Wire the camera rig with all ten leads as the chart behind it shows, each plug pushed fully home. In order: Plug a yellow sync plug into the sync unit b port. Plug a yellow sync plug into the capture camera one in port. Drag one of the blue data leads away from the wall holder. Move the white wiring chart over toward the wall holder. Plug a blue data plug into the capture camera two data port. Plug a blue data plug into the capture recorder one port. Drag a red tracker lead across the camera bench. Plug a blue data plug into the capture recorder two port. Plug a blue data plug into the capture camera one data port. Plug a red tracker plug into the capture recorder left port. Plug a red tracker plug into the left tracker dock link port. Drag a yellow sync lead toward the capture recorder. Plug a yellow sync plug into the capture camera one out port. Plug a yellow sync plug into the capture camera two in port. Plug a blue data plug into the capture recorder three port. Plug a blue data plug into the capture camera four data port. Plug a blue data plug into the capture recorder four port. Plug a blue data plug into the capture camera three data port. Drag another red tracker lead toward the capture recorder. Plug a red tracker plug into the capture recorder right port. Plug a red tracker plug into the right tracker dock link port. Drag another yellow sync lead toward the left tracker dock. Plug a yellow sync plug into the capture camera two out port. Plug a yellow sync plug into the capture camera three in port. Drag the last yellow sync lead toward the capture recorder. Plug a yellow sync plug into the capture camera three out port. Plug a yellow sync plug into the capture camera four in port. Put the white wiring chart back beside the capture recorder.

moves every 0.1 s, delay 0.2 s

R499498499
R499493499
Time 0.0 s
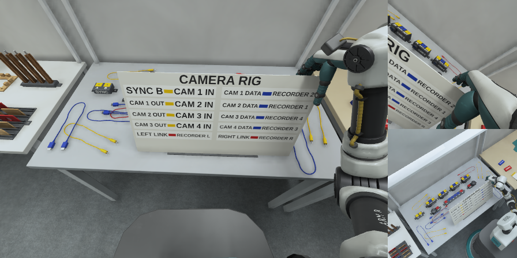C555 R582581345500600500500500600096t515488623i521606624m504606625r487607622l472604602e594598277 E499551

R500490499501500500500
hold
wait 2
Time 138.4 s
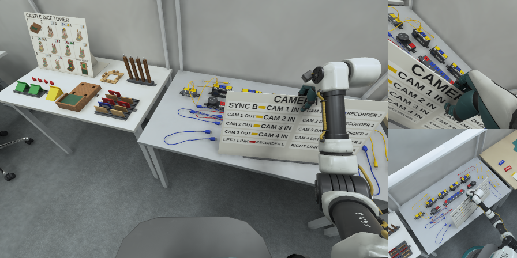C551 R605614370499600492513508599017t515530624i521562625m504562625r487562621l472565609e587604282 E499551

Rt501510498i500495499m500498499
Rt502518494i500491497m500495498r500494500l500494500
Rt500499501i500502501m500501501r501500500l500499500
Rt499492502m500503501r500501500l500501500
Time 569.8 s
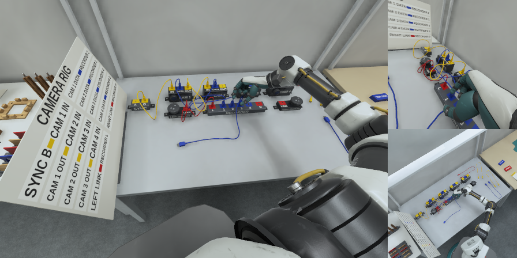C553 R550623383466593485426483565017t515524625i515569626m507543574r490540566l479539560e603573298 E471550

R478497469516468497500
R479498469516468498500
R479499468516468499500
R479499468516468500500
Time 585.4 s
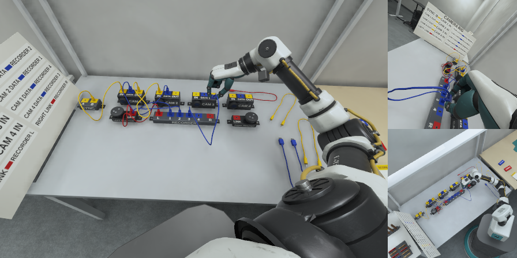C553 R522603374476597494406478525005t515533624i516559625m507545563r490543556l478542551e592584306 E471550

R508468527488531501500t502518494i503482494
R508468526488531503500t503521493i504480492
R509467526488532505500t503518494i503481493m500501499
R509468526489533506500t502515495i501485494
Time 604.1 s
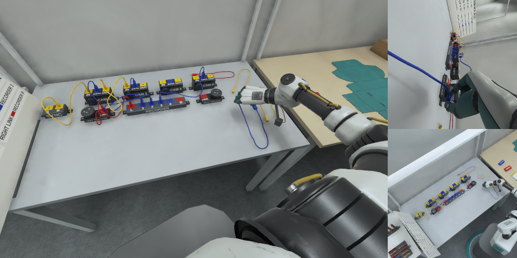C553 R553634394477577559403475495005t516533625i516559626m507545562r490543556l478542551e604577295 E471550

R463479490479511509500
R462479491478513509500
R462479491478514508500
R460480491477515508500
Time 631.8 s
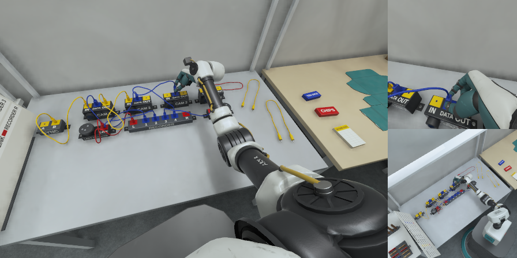C553 R484632412438578488480499598005t516533624i516560626m507545563r490543556l478542551e534606315 E471550

R499502499
hold
R499501498t502516494i502484494
R500501498t502519493i503482493
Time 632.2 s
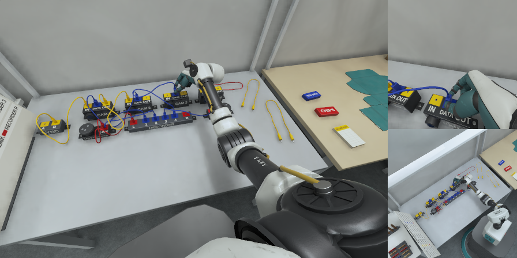C553 R484633412438578488480499598005t516533624i516560626m507545563r490543556l478542551e534606315 E471550

Rt502521492i503479491
Rt502523491i503476490
Rt502526489i504474488
Rt502527489i505473488
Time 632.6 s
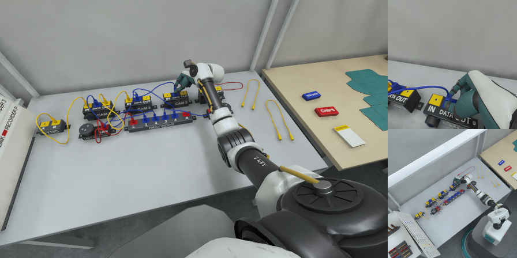C553 R484633412438578488480499598004t517533624i516559625m507545563r490543556l478542551e534606315 E471550

Ri503473487
R499501498t503528488i505472486
R499504498
R500506498
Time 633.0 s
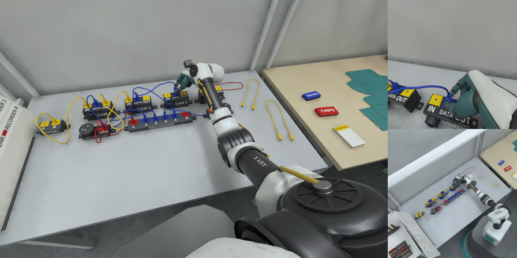C553 R484633412438578488480499598004t516534624i516559625m507545563r490543556l478542551e534606315 E471550

R500507497t502528488
R500508497
R500509497
hold
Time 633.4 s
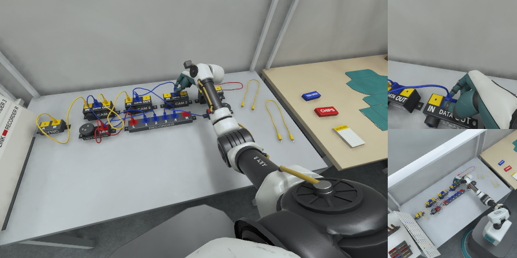C553 R484634413438578489480498598003t518534624i516559625m507545563r490543556l478542551e534606315 E471550

hold
R499500498499500499500
R499492498t500528488i505473487
R498491500
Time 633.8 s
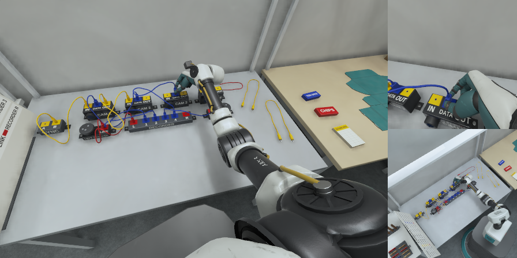C553 R484634413438578489480498598004t517533624i516559625m507545563r490543556l478542551e534606315 E471550

R498493501
R499497500t501520493i503480492
R500501498t502512497i501488496m500501499
R500502498
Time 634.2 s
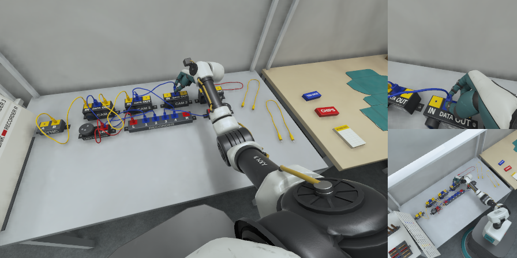C553 R484632412438578488480499598003t514534624i517559625m507545563r490543556l478542551e534606315 E471550

R500502498t503513496
Rt503515495i502486495
R500502498t503518494i502484494m500499501
Rt503521493i503481493
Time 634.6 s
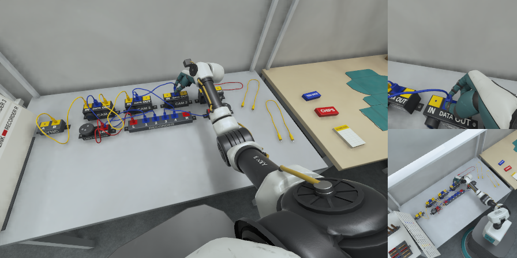C553 R483633413438578489480499598005t514533624i516559625m507546562r490543556l478542551e533606315 E471550

Rt504523491i504478491
Rt504526490i505476490
Rt504528488i505473487
hold
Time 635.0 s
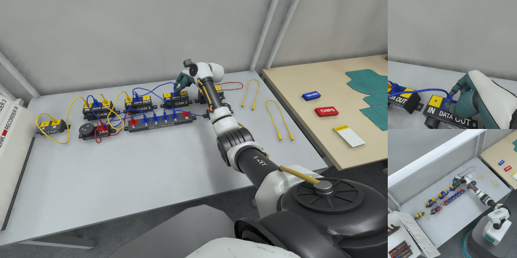C553 R484633413438578489480498598004t515533624i516559625m507545563r490543556l478542551e534606315 E471550

hold
R499498498
R499495498
R499494497
R500495497t504524490i504476489
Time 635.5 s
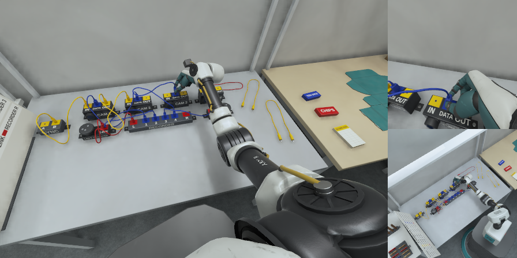C553 R483632412438578488480499598004t515534624i516559625m507545563r490543556l478542551e533606315 E471550

R501500497t504516494i503484494m500501499
R501502498t503512496i501488495
R500503498
Ri501488496
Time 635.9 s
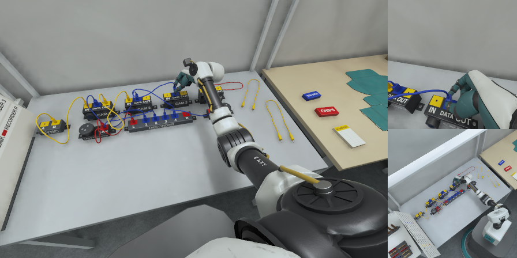C553 R484632412438578488480499598004t515533624i518559626m507545562r490543556l478542551e534606315 E471550

R500501498m499499501
Rt503516495i502485495
Rt503518494i503482493
R499501498t503521493i503479492
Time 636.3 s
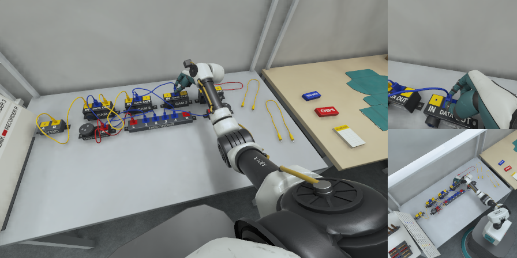C553 R484633412438578489480499598005t516533624i516560625m506545562r490543556l478542551e534607315 E471550

Rt503524491i503477490
R499501498t503526489i503474488
Rt504528489i504473488
hold
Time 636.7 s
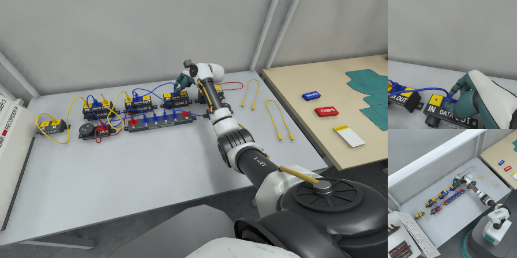C553 R484633412438578489480499598004t516533624i517559625m506545563r490543556l478542551e534607315 E471550

Rt504529488i504473487
R500504498
R500506498
R500506498
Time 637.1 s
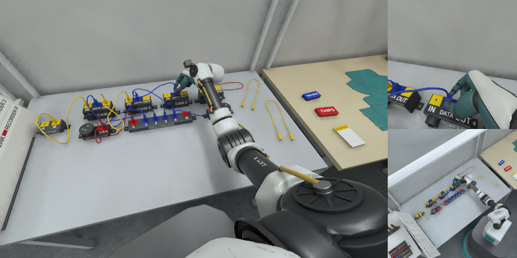C553 R484633412438578489480499598004t516534624i516559625m506545563r490543556l478542551e534607315 E471550

R500506497t502529487
R500507497
hold
R500507498t500528488
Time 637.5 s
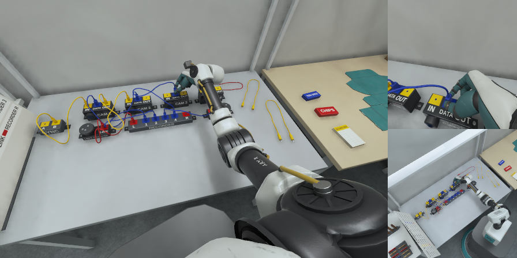C553 R484634412438578489480498598003t518534624i516559625m506545563r490543556l478542551e534607315 E471550

hold
hold
hold
R500509497
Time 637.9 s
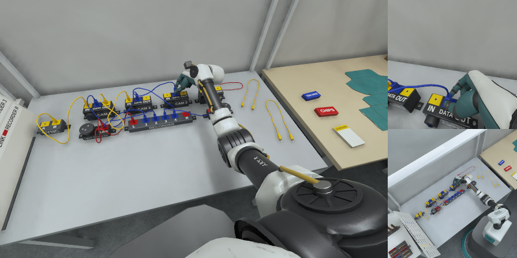C553 R484634413438578489480498598003t518534624i516559625m506545563r490543556l478542551e534607315 E471550

R500511497t500531486i506470485
R500512497t500532485i506469484
hold
Rt501532485
hold
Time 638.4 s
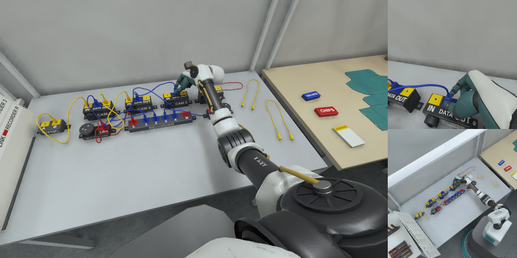C553 R484634413438578489480498598003t518534624i516559625m506545563r490543556l478542551e534607315 E471550

hold
hold
R499504498t500517494i502483493
R500500499t500499500i500499500
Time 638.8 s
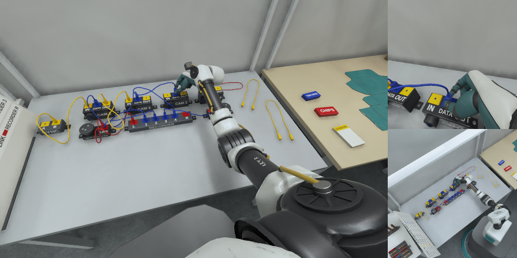C553 R484635413438577489480498598003t518534624i517559625m506545563r490543556l478542551e534607315 E471550

R500499499t500498500i500502500
R499499499500500498500t500496500i500504500
R497494498501500494500t499494500i500507500m500500502r500499502l500499501
R496488497502500489500t497494500i499507500m500500504r500500504l501497503
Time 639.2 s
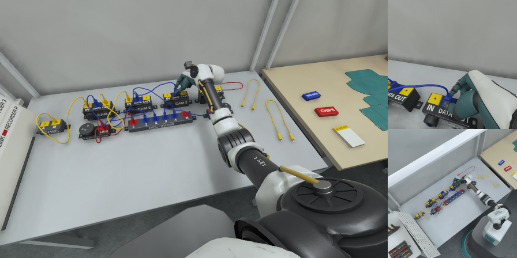C553 R484635412438578488480499598007t519531624i516561626m506545563r490543556l478542551e534606315 E471550

R495484497503500485500t497496500i499504500m500499504r500499504l501498505
R496485497503500483500t498499500m500499507r500497504
R496486497503500483500m500499506r500498504l500500502
R496487497503500485500m500500505r500499505l500500502
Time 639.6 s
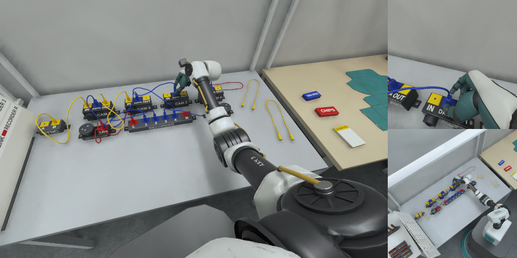C553 R483632412451586490480500598016t516525624i515568626m506544567r490542560l479539555e528605315 E471550

R497491498502500490500
R499494498501500495500m500500502l500500502
R500498499
Rl501500502
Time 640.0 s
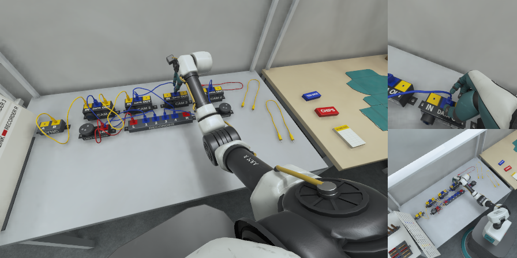C553 R483628411466594493480500598016t516525624i515568626m506543573r490540565l478539557e523604315 E471550

hold
Rt500505500i500495500
R499499500
R499500500i500494500
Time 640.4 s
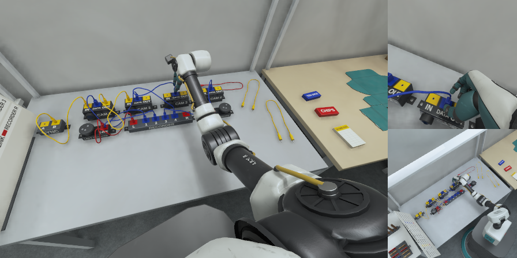C553 R483628411467594493480500598015t516526624i515568626m506543574r490540566l479539559e522604315 E471550

Rt499504500i500494500
R500499499i500494500
Rt500504500i501494500
Rt500504500i501494500
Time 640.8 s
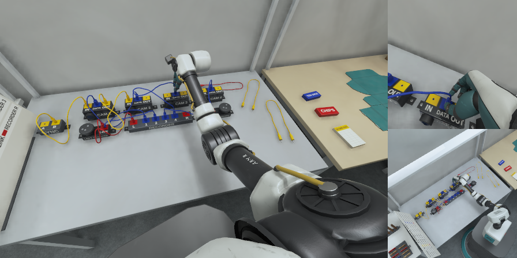C553 R483629412467594493480500598006t515532624i516561626m506543574r490540566l479539559e522603315 E471550

Rt500504500i501494500
Rt500504500i501494499
Ri500498499
R500500498t501513496i502485495m500500499r500500499l500500499
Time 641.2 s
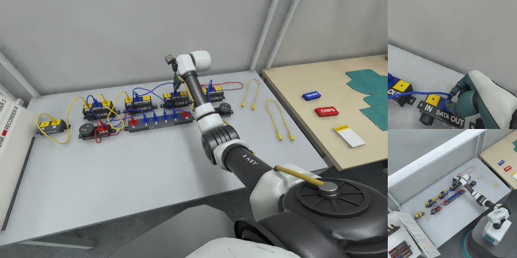C553 R483629412467594493480500598000t515535624i516555626m506543574r490540566l479539559e522603315 E471550

R499504497t503525490i505474488m500500497r500500497l500500497
R500508496t504533483i507465480
R500512496t504534483i507466480m500500497r500500497l501500497
R500516496m500500497r500500497
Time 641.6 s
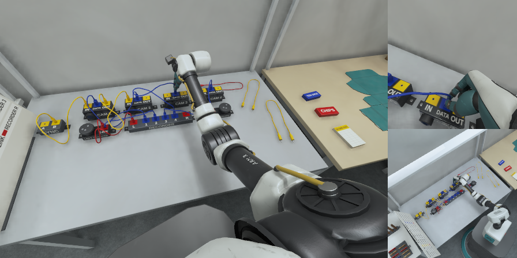C553 R483629412466594494480500598000t515537624i517552626m506543572r490540564l479539557e522604315 E471550

R500519496m500500497r500500497l501501498
R500518496m500500497r500500497l500500498
hold
Rm500500497r500501497l500500498
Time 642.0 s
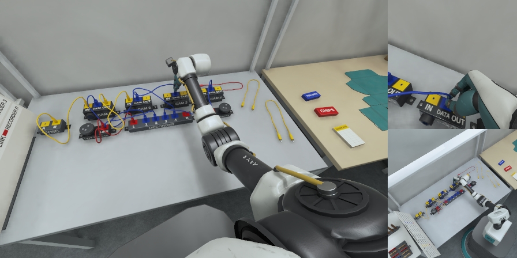C553 R483631413466594495480498598000t515537624i517552626m506543568r491540560l479540555e523605316 E471550

hold
Rt504532484i507465480m500500497
R500515496i507466480m500501498r499501499l500501499
R500507497t502522490i504476488m500500501r499500501l500500501
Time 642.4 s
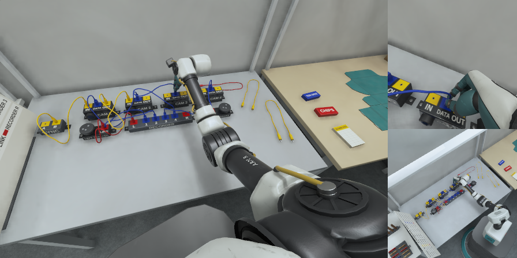C553 R483631413465594495481498598000t515538624i517552626m506543565r491541557l479540552e523605316 E471550

R499499499t500503498i500498497m500500506r500499506l500499505
R499498499t500489500i499514499m500498508r500499505l500499504
Rt500487501i498516500m500499506
Rt500487501i498516501m500500502r500500502l500500502
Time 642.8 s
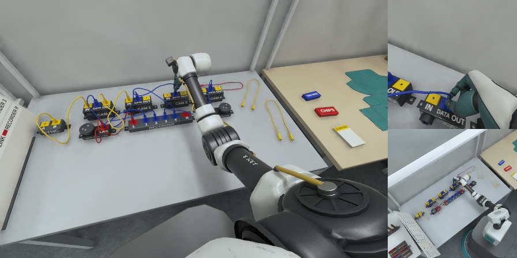C553 R483630412466594493480500598000t515535623i516555624m506543569r490540562l478539556e522604315 E471550

Rt500494500i499506500m500501502r500500502
Rt500499500r500500502
Rt500501500i500499500r500500502l501500502
R499497498m500501501r500500502
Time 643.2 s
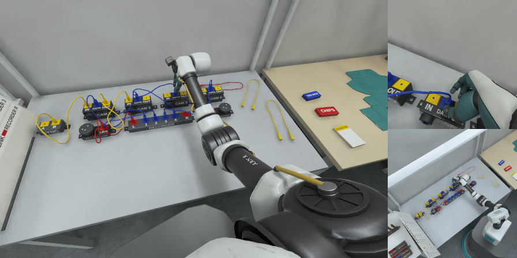C553 R483630412467594493480500598017t515524624i515569625m506543573r490540564l478539558e522604315 E471550

R496488492
R492480485
R488479477m500500501
R488485472
R493492468
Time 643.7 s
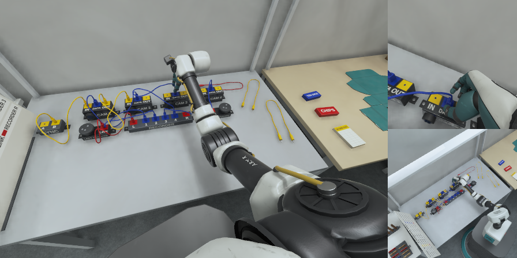C553 R481626408466594493480500598017t515525624i515569625m506544574r490540566l479539559e521606313 E471550

R500496467
R507498467
R511497467i500499500
R514497468
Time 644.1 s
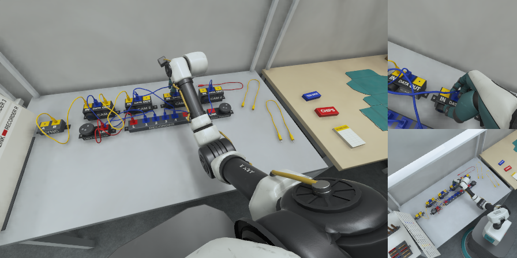C553 R479624397467594493481500598017t515525624i515569625m506543574r490540566l479539559e522613305 E471550

R514497469
R515497469
R516496470
R517495470
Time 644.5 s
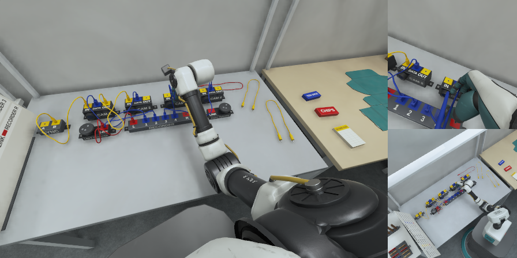C553 R484623385467594494481500598017t515525624i515569625m506543574r490540566l479539559e527620298 E471550

R516494472i500499500
R510489482
R504481495
R501467506
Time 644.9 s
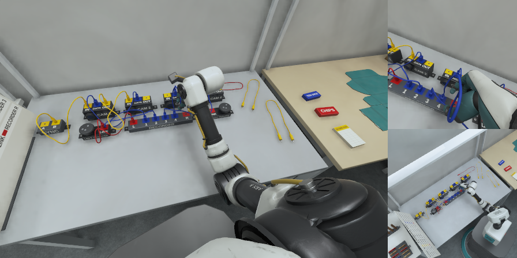C553 R490622374467594493481500598016t515525624i515569626m506543574r490540566l479539559e534624293 E471550

R502459509
R502467507
hold
hold
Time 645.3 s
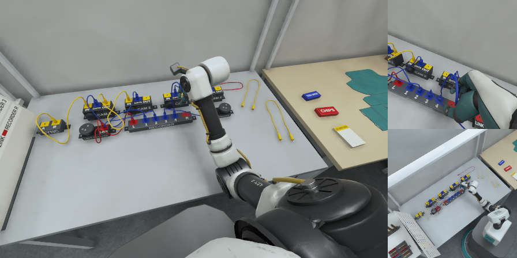C553 R492610376467594493480500598016t515525624i515568626m506543574r490540566l479539559e533618301 E471550

hold
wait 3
R499498498
hold
hold
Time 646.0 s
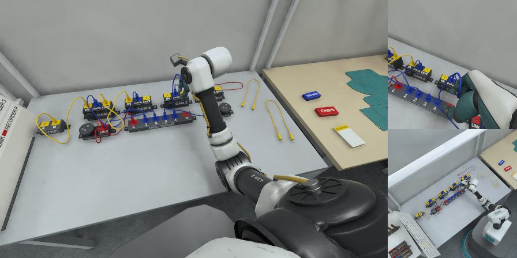C553 R492608377467594493480500598016t515525624i515568626m506543574r490540566l479539559e533618302 E471550

hold
R498490501
R496480502
R496469505
R497463505
R501458506
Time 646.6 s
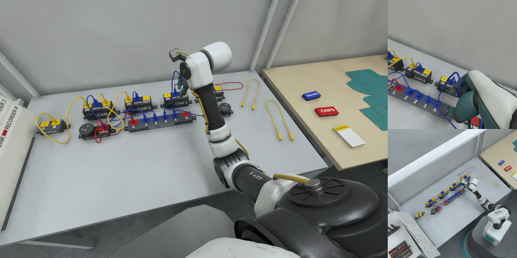C553 R491602378467594493480500598016t515525624i515568626m506543574r490540566l479539559e530615305 E471550

R504458505
R508462505
R510469504
R507481502
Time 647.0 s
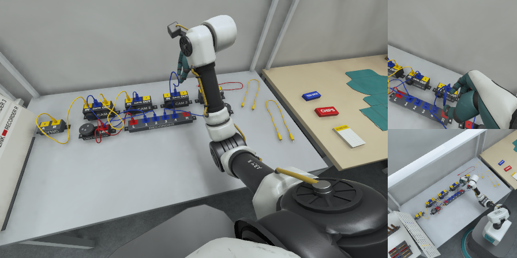C553 R492588380467594493480500598016t515525624i515568626m506543574r490540566l479539559e529606314 E471550

hold
hold
hold
hold
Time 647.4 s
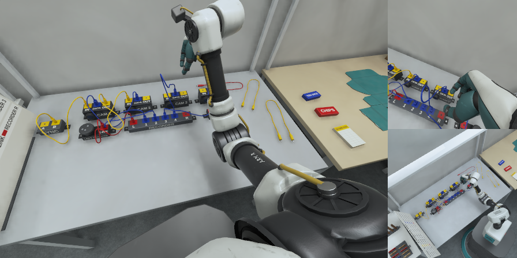C553 R494583381467594493480500598016t515525624i515568626m506543574r490540566l479539559e530603317 E471550

R500498499
hold
hold
hold
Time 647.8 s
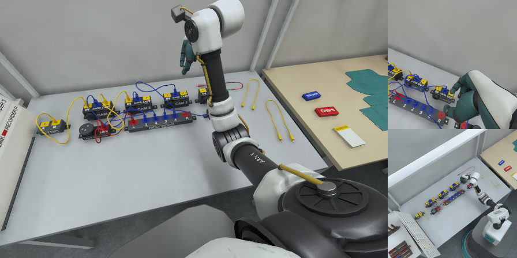C553 R494583381467594493480500598016t515525624i515568626m506543574r490540566l479539559e530603317 E471550

hold
hold
hold
hold
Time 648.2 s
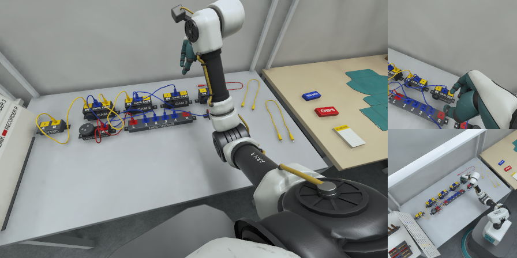C553 R494583381467594493480500598016t515525624i515568626m506543574r490540566l479539559e530603317 E471550

hold
hold
hold
hold
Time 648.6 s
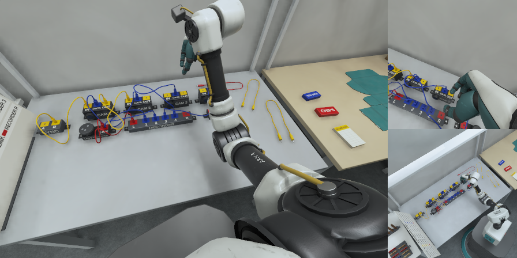C553 R494583381467594493480500598016t515525624i515568626m506543574r490540566l479539559e530603317 E471550

hold
hold
hold
hold
